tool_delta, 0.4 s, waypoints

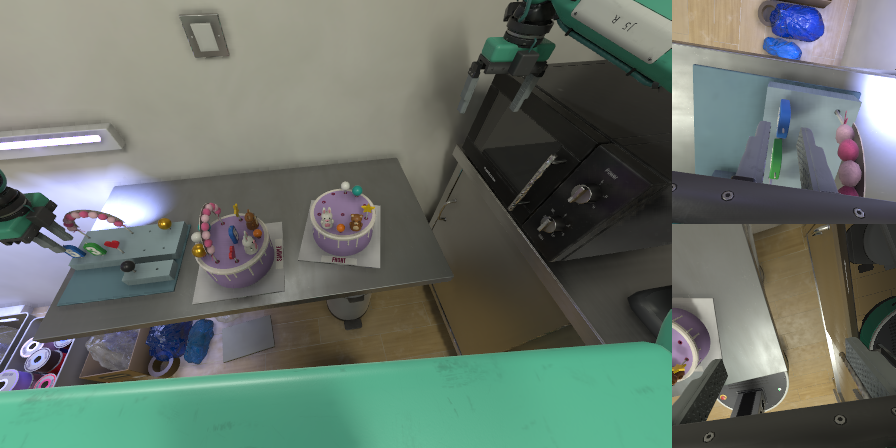R 337 283 547, -1 100 0, 100 1 7, 110. L -682 530 350, 0 100 -1, -13 1 99, 26. Base. Camera 632, 0 79 61, 100 0 0

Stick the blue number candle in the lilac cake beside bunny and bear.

R500500500 L500499522499501499500 B500500500
